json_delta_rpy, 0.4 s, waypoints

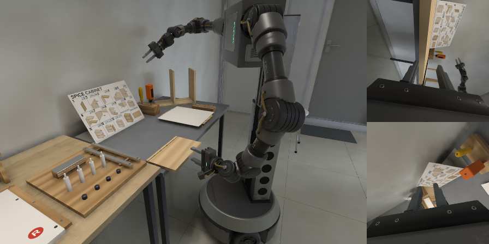R 626 -350 1140, 74 35 -57, -52 -24 -82, 28. L 338 290 767, 63 -77 -9, 0 -12 99, 45. Base. Camera 387 1071 1279, -1 -92 -40, -100 2 -3

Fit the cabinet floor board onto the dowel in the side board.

{"right": {"position": {"x": 0.1, "y": 0.2, "z": -0.2}}, "left": {"position": {"x": -5.6, "y": 0.8, "z": -19.0}, "rotation": {"roll": -6.7, "pitch": -0.2, "yaw": 0.6}}, "base": {"forward": -0.4, "left": 0.0, "turn_left": 0.0}}
